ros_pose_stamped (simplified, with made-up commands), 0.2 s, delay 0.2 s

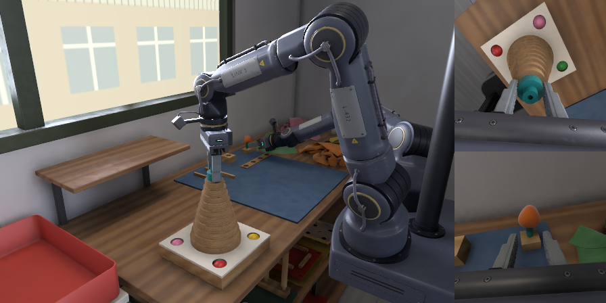R 771 -427 63, 93 -12 -35, -13 -99 0, 38. L 434 291 241, 0 0 -100, 79 -61 0, 37. Base. Camera -85 923 591, 57 -75 -34, -80 -60 0
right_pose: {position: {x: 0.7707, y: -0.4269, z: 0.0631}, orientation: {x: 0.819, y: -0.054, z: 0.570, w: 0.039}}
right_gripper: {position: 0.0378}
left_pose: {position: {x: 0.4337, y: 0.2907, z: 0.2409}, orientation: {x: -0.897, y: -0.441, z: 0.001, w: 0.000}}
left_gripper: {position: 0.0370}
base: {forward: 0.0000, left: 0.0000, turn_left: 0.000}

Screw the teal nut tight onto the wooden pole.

right_pose: {position: {x: 0.7706, y: -0.4269, z: 0.0631}, orientation: {x: 0.819, y: -0.054, z: 0.570, w: 0.039}}
left_pose: {position: {x: 0.4338, y: 0.2903, z: 0.2405}, orientation: {x: -0.909, y: -0.416, z: 0.001, w: 0.001}}
left_gripper: {position: 0.0480}
base: {forward: 0.0001, left: 0.0000, turn_left: 0.000}
